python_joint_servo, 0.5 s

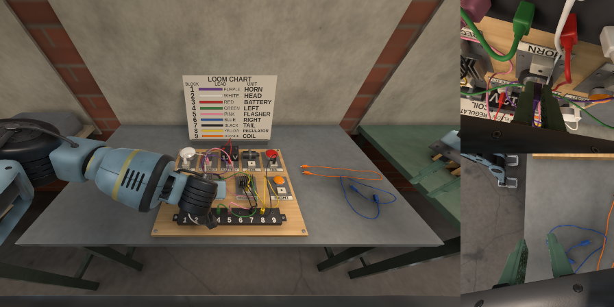R joints 131 86 -96 103 111 -99 95, 387 -463 232, -8 28 -96, 96 27 0, 28. L joints 115 23 -113 120 40 -79 109, 486 67 82, 61 -1 -79, 0 100 -1, 11. Torso joints 430. Base. Head 0 45. Camera 183 0 542, 71 0 -70, 0 -100 0
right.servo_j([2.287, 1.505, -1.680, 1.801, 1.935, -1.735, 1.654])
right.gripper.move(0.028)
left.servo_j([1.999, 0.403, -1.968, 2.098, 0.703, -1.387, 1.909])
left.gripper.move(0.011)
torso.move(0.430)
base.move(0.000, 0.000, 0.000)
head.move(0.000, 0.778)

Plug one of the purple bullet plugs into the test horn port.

right.servo_j([2.286, 1.504, -1.681, 1.800, 1.935, -1.734, 1.654])
left.servo_j([1.958, 0.398, -1.994, 2.085, 0.628, -1.388, 1.934])
left.gripper.move(0.000)
